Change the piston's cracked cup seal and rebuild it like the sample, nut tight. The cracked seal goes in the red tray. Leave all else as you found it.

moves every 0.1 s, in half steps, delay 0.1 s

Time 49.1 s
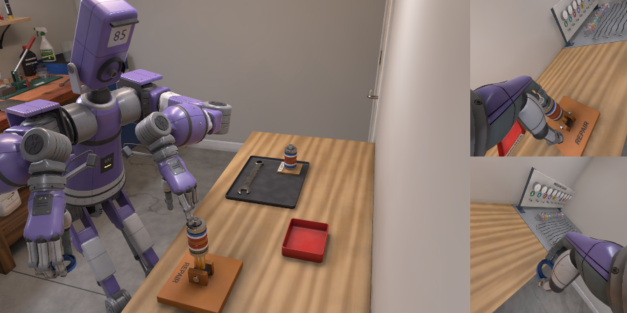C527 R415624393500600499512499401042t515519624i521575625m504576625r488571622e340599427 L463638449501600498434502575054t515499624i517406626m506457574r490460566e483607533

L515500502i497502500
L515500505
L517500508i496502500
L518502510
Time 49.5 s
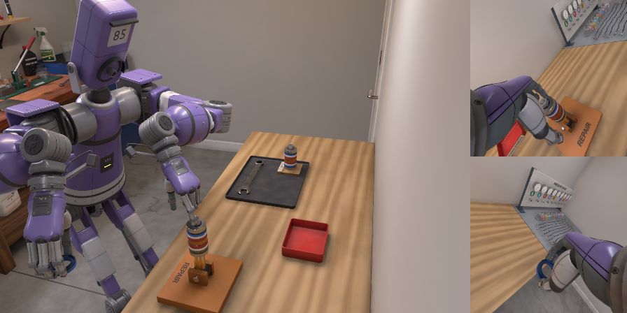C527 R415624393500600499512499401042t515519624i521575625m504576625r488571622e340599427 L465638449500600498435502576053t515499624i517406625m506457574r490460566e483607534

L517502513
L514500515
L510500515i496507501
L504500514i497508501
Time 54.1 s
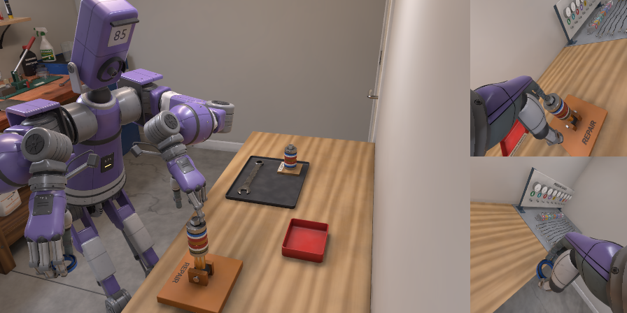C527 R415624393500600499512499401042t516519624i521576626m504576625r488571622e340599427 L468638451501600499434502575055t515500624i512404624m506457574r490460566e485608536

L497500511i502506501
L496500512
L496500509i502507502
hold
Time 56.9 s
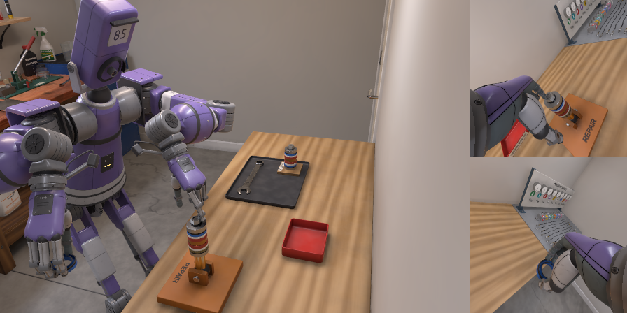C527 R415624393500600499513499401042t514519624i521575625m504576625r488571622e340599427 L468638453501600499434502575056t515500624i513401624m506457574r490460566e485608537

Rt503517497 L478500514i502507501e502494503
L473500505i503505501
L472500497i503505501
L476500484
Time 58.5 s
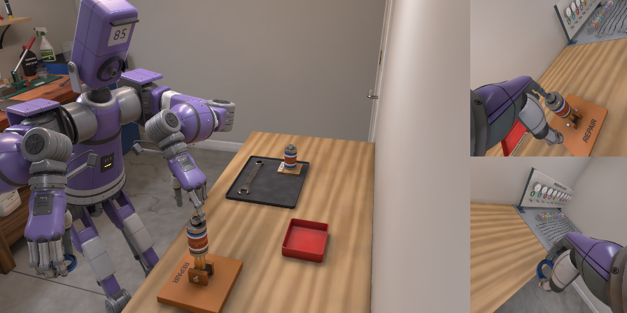C527 R415624393500600499513499401042t515518624i521575625m504576625r488571622e340599427 L468638453501600499434502575057t515500624i516399624m506457574r490460566e485607538

L478500514i499508501
L473498505i501508501
L470498498
L477500486i502505501
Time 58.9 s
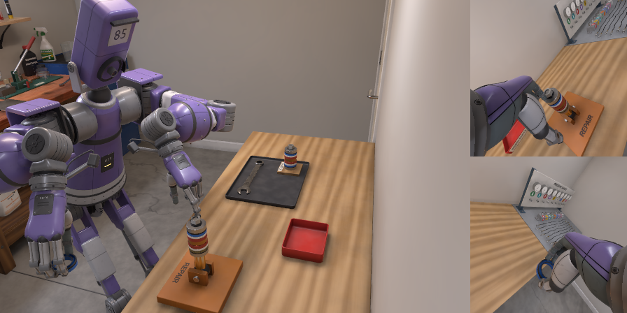C527 R415624393500600499512499401042t515518624i521575625m504576625r488571622e340599427 L464638456501600499433502574052t515500624i512408625m506457574r490460566e486608538

L487500475i502500501e488490481
L499500472i503498500
L510500475i502495500
L517500482i501492499
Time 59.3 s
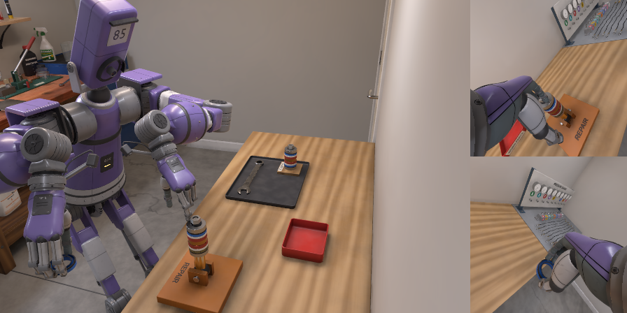C527 R415624393500600499512499401042t515518624i521575625m504576625r488571622e340599427 L462638451501600499434501575048t515500624i515416626m506457574r490460566e483606534

L521498489i500488499
L525498498i499487499
L527500509i498489499
L524500516i496493498
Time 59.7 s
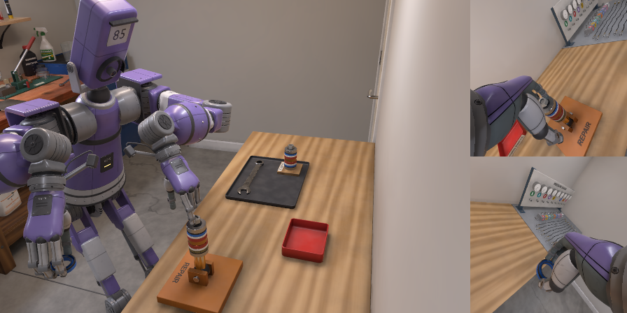C527 R415624393500600499512499401042t515518624i521575625m504576625r488571622e340599427 L464638449501600499434501576053t515500624i519408626m506457574r490460566e483606534

L517500520i498500499
L508500521i497503500
L499500517i498505501
L496500509i499506501
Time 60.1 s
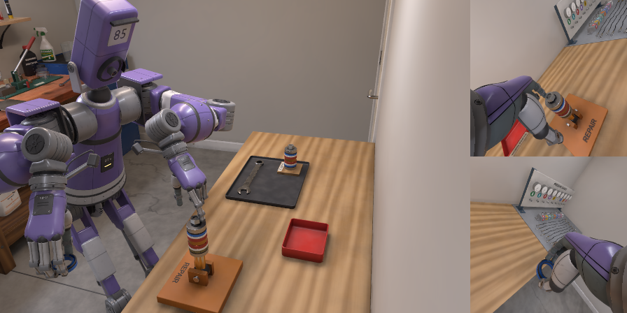C527 R415624393500600499513499401042t515518624i521575625m504576625r488571622e340599427 L468638453501600499434502575056t515500624i515400624m506457574r490460566e485607538

L498500504i500507501
Li501507501
Li501507501
Li502507502
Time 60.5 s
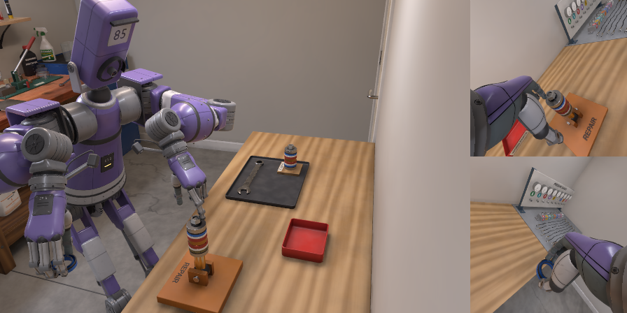C527 R415624393500600499512499401042t515518624i521575625m504576625r488571622e340599427 L468638454501600499433502575055t515500624i513404624m506457574r490460566e486607538

Rt502517497
Li502506501
Li502505501
hold
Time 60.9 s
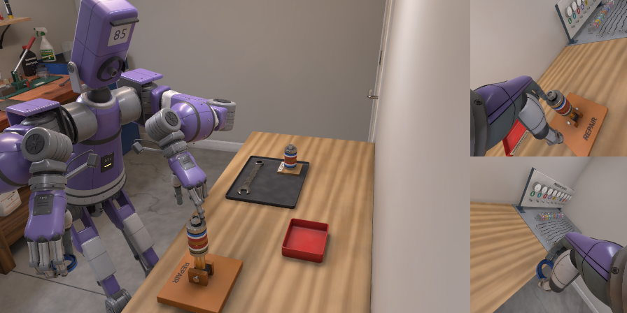C527 R415624393500600499512499401042t515518624i521575625m504576625r488571622e340599427 L468638454501600499433502574053t515500624i513407625m506457574r490460566e486607538

Li503504501
L489500502i503503501
L479500508
L473502505
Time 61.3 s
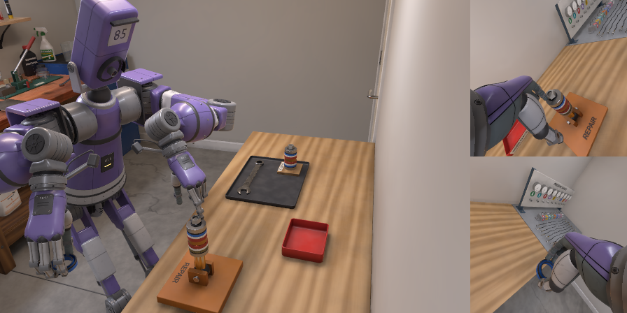C527 R415624393500600499512499401042t516518624i521575625m504576625r488571622e340599427 L468638455501600499433502574053t515500624i514408626m506457574r490460566e486607538

L471502499i503502500
L474500488
L483500480i503497499
L496500474i501496499
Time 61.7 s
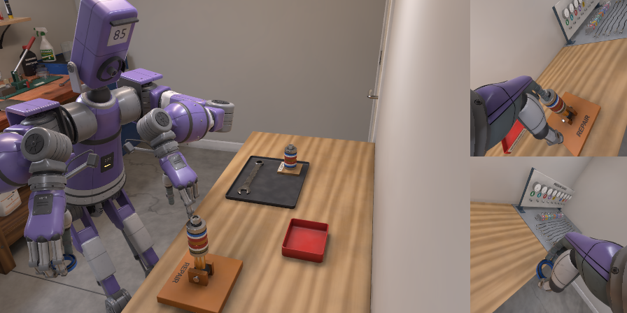C527 R415624393500600499512499401042t516518624i521575625m504576625r488571622e340599427 L463638455501600499433502574051t515500624i517412626m506457574r490460566e485607537

L506500475i500495499
L513500480i499493500
L519500486i499491499
L523498495i498492499
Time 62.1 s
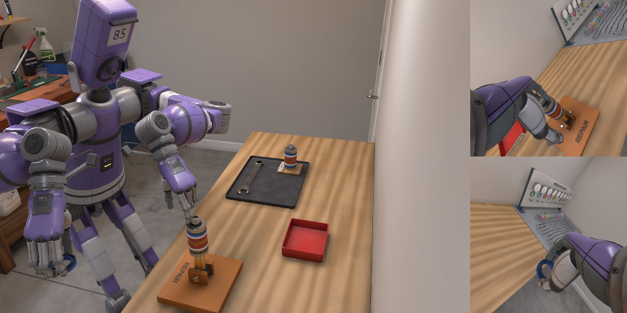C527 R415624393500600499512499401042t516518624i521575625m504576625r488571622e340599427 L463638449501600499434501575051t515500624i518410626m506457574r490460566e482607533

L525498506i498493499e511494514
L522500512i497495499
L518500517i497500500
L510498520i497503500
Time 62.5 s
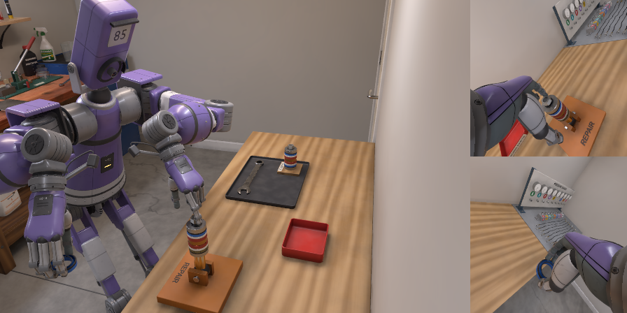C527 R415624393500600499512499401042t516518624i521575625m504576625r488571622e340599427 L467638450501600499434501575056t515500624i517400624m506457574r490460566e484607535

L501500521i498506501
L491500520i499505501
L482500516i500506501
L473500510i501507501
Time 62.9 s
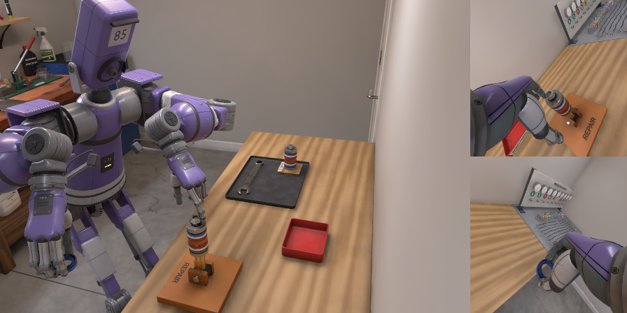C527 R415624393500600499512499401042t516518624i521575625m504576625r488571622e340599427 L468638454501600499433502575056t515500624i513401624m506457574r490460566e486607538

L469500500i502508502
L474500488i503506502
L482500478
L493500474i503498500
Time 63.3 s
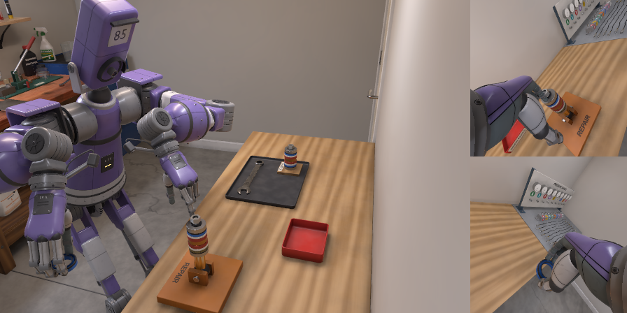C527 R415624393500600499512499401042t516518624i521575625m504576625r488571622e340599427 L462637455501600499433502574050t515500624i513412626m506457574r490460566e485607537

L503500472i502496499
L514500477i502492499
L521500484i501489499
L525500494i499487499
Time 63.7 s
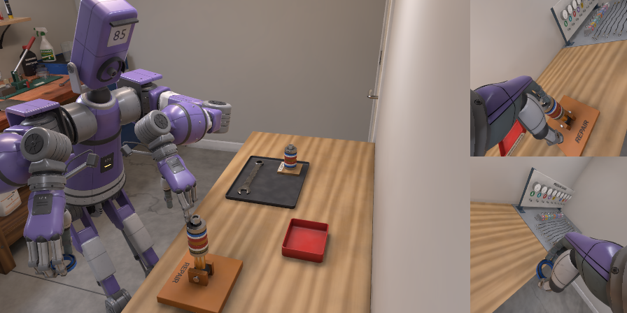C527 R415624393500600499512499401042t516518624i521575625m504576625r488571622e340599427 L462637450501600499434501575048t515500624i517416626m506457574r490460566e483607533

L527500505i499489498
L526500512
L521500518i496498499e513496520
L510500520i497502500
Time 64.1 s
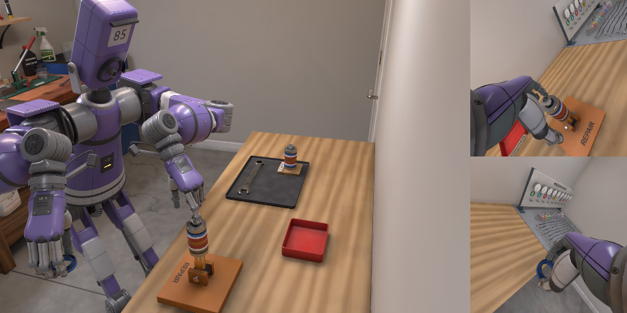C527 R415624393500600499512499401042t516518624i521575625m504576625r488571622e340599427 L467637450501600499434501575057t515500624i518399624m506457574r490460566e484607535

L500500519i497505501
L490502518i498505501
L482500516i499507501
L476500510i501509502
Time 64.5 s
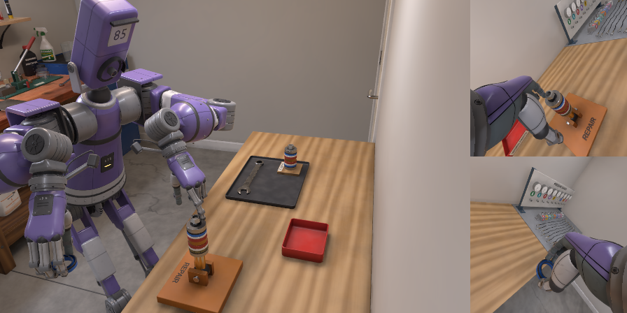C527 R415624393500600499512499401042t516518624i521575625m504576625r488571622e340599427 L467637455501600499433502574057t515500624i513399624m506457574r490460566e486607538

L472500501i502509502
L472500489i503508502
L479500478
L493500474
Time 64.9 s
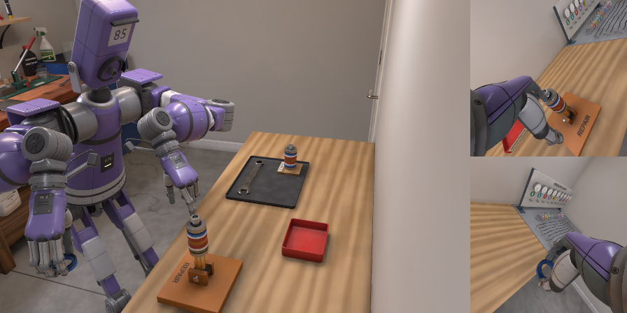C527 R415624393500600499512499401042t516518624i521575625m504576625r488571622e340599427 L462637455501600499433502574050t515500624i513412626m506457574r490460566e485607537

L503500472i503496500
L514502477i502494500
L519502486i501490499
L523500495i500488498
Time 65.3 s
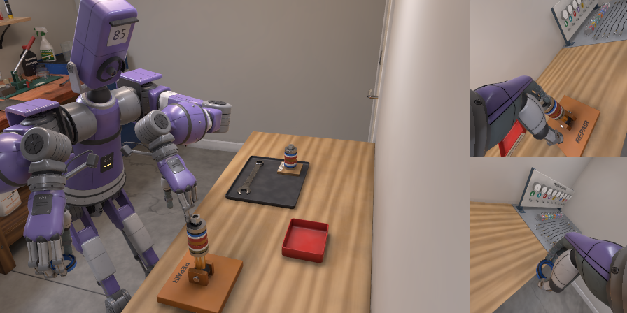C527 R415624393500600499512499401042t516518624i521575625m504576625r488571622e340599427 L463637450501600499434501575049t515500624i517415627m506457574r490460566e483607533

L527500505i499489498
L526500512i499491498
L522500519i497497499
L510500520i498501500
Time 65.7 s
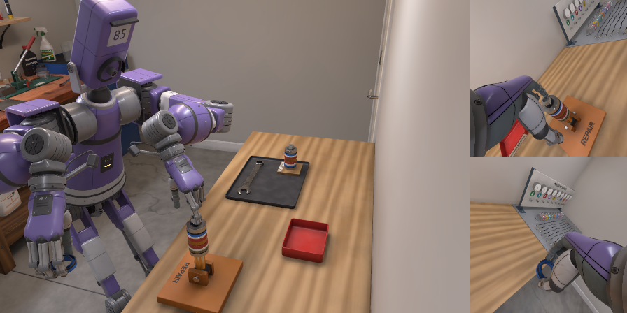C527 R415624393500600499513499401042t516518624i521575625m504576625r488571622e340599427 L467637451501600499434501575056t515500624i518400624m506457574r490460566e484607535

L500500519i497504501
L497500514i498505501e506494510
Li499506501
Li500506501
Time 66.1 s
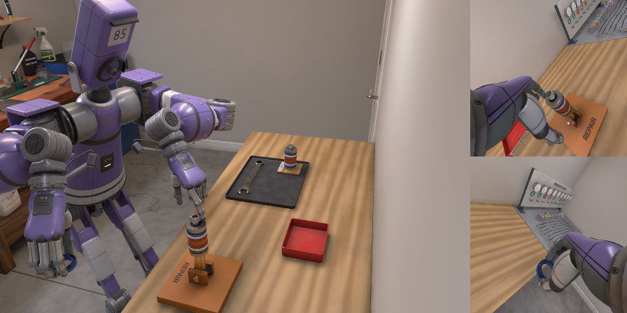C527 R415624393500600499512499401042t516518624i521575625m504576625r488571622e340599427 L468637454501600499433502575055t515500624i514403624m506457574r490460566e486607538

hold
Li501504501
hold
Li502503501
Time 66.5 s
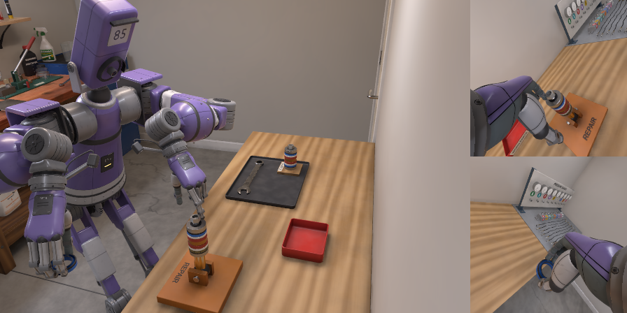C527 R415624393500600499512499401042t516518624i521575625m504576625r488571622e340599427 L468637454501600499433502575053t515500624i513407625m506457574r490460566e486607538

hold
Li503502501
L497500499
L490500504
L479500508
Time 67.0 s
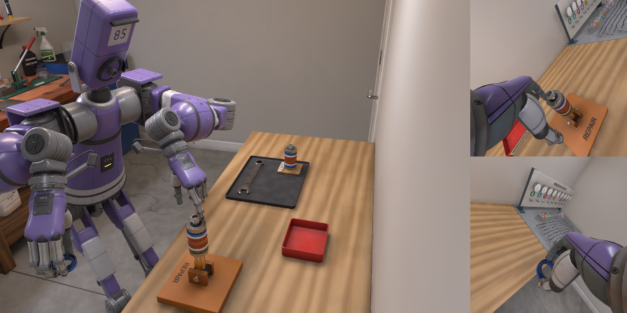C527 R415624393500600499512499401042t516518624i521575625m504576625r488571622e340599427 L468637454501600499433502574053t515500624i514407626m506457574r490460566e486607538

L473500505
L470500498i503500500
L478502488
L490502480i501497499
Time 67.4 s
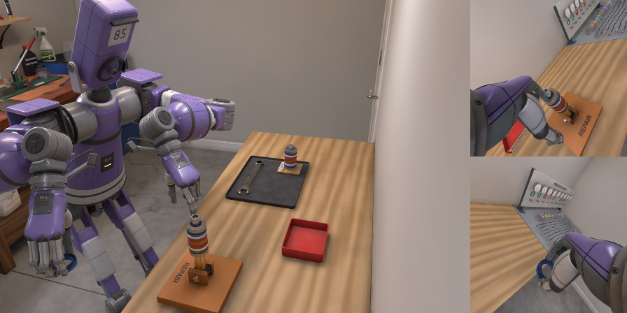C527 R415624393500600499512499401042t516518624i521575625m504576625r488571622e340599427 L463637455501600499433502575051t515500624i516410626m506457574r490460566e485607537

L498500478i500496499
L508500476i499495499
L515500479i498494499
L519500488i498494499
